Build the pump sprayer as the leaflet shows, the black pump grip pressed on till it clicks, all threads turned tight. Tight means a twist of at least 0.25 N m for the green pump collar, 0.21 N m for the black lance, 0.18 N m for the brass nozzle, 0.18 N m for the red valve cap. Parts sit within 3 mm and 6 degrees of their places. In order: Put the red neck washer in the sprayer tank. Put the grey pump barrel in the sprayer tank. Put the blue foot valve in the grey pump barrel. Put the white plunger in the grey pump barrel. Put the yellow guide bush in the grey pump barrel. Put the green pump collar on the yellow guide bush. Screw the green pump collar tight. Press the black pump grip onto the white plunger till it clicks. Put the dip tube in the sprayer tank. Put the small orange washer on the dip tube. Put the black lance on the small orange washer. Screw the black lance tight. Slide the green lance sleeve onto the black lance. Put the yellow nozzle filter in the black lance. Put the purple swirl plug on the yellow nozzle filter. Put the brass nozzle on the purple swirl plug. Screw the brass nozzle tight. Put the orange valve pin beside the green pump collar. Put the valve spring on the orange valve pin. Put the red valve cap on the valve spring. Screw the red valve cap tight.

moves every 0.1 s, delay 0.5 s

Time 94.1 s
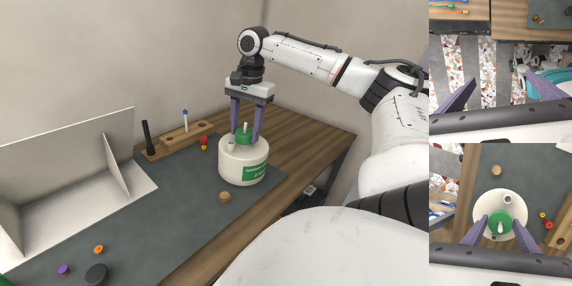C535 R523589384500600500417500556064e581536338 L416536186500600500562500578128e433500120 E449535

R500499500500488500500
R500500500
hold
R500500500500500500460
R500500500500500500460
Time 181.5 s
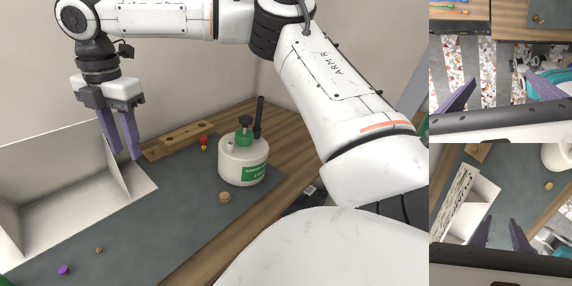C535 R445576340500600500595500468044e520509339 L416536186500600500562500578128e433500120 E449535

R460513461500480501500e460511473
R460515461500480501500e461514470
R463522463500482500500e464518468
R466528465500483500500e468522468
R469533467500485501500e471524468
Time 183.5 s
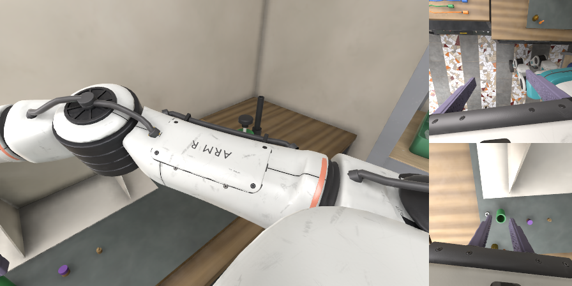C535 R396606292500600500587500549044e470532301 L416536186500600500562500578128e433500120 E449535

hold
R500500500
R500500500500500500496
hold
hold
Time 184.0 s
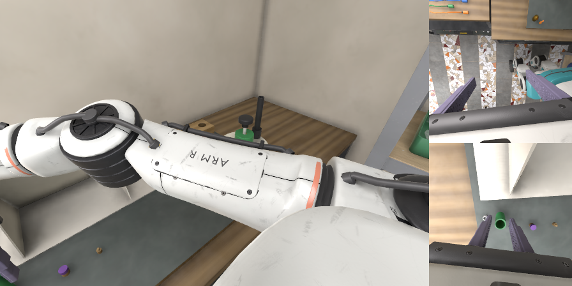C535 R396614293500600500587500549044e470537301 L416536186500600500562500578128e433500120 E449535

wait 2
R500500500500500500496
hold
R500500500500500500496
hold
R500500500500500500496
hold
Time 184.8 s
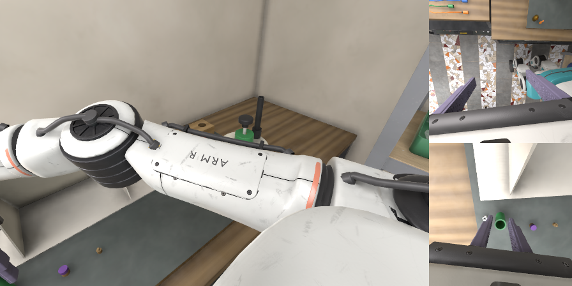C535 R396614293500600500587500549040e470537301 L416536186500600500562500578128e433500120 E449535

R500500500500500500496
hold
hold
R500495500
R500486500500500500496
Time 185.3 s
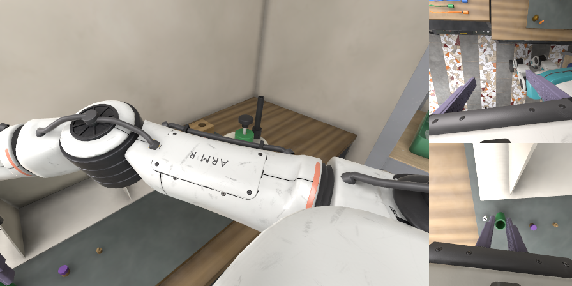C535 R396614293500600500587500549028e470537301 L416536186500600500562500578128e433500120 E449535

R505480506
R514480517e514480524
R523480528e522476535
R529477535499499500500
R533475537
R534475537500499499500
R535477537500499499500e534483530
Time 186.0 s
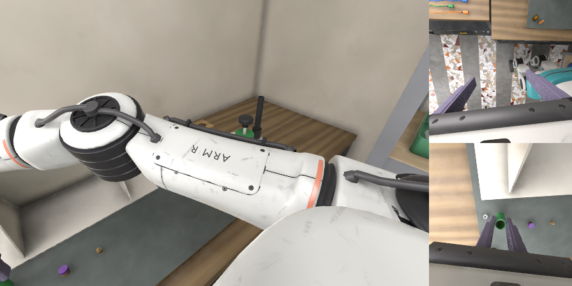C535 R397609294500600500587500550027e471534303 L416536186500600500562500578128e433500120 E449535

R536479537500498499500e536484527
R537480537e538487525
R538481537500499499500e538489522
R538481537
R539482536500499499500
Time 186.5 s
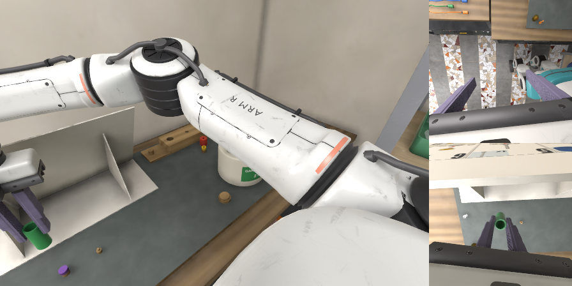C535 R412596312499600500586500551027e486522323 L416536186500600500562500578128e433501120 E449535

R539482535
R540482535500499499500
R541482534e538495509
R541481533500499500500
R541481532500498500500
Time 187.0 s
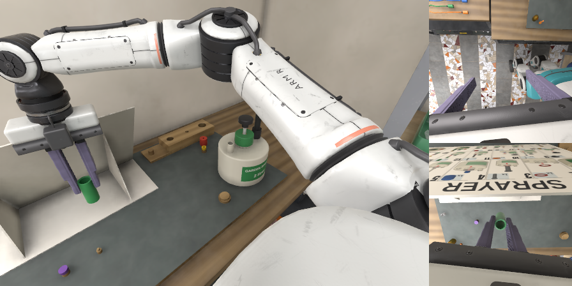C535 R432585332500600500585500553027e507515337 L416536186500600500562500578128e433501120 E449535

R542481532
R542482531501499499500
R543482531501499499500e531499500
R544482530500499499500e529499499
R544481529500499499500e527501498
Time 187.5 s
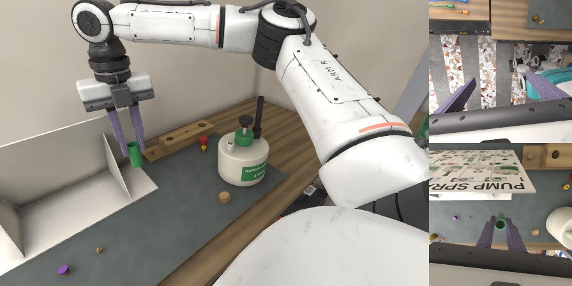C535 R457574352499600500584501555027e533514344 L416536186500600500562500578128e433501120 E449535

R544482529e524503498
R545482528500499499500e522503497
R545482527e519503497
R546482527501499499500e518501496
R546482526
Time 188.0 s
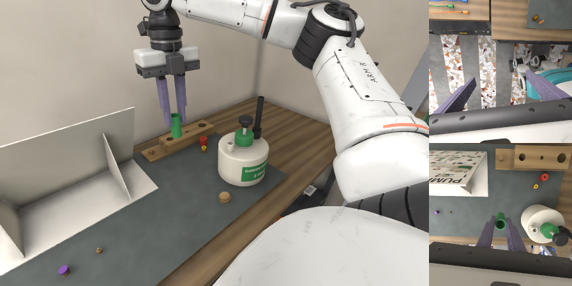C535 R478565367499600500582501557027e547515344 L416537186500600500562500578128e433501120 E449535

R546482525500499500500
R546482524500498500500e511491493
R545484522e509484492
R538488519e506487493
R529494515e504493496
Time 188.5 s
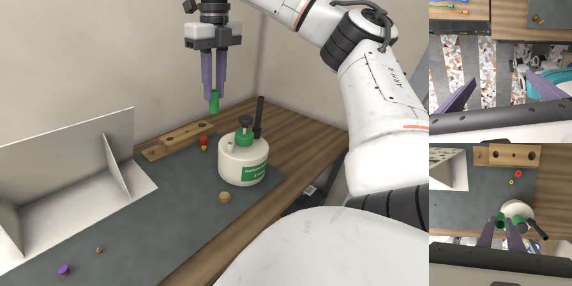C535 R502555383500600500581500558027e559516343 L416536186500600500562500578128e433501120 E449535

R518498510e502496498
R508500504501499499500
R501500501
hold
hold
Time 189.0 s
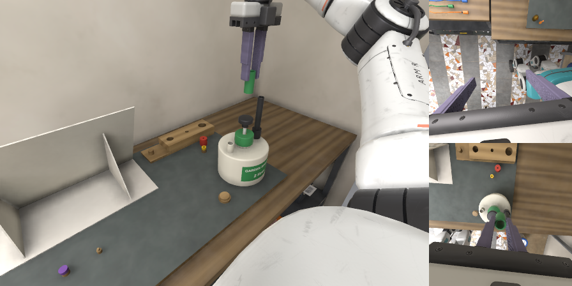C535 R526547395499600499580501560027e565512340 L415536186500600500562500578128e433501120 E449535

hold
R505501494
R509503489e517503495
R508504490e515503495
R504505494e509504498
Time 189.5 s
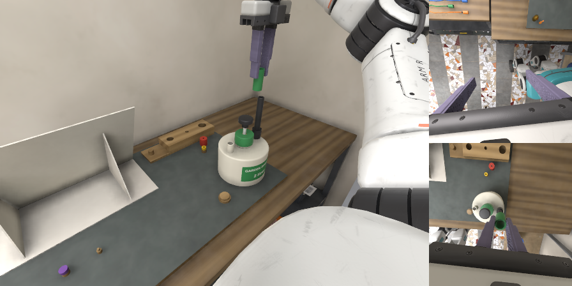C535 R531546397500600500580500561027e566511339 L416537186500600500562500578128e433501120 E449535

R501506498
R500506500
R500506500
R500506500
R500507500
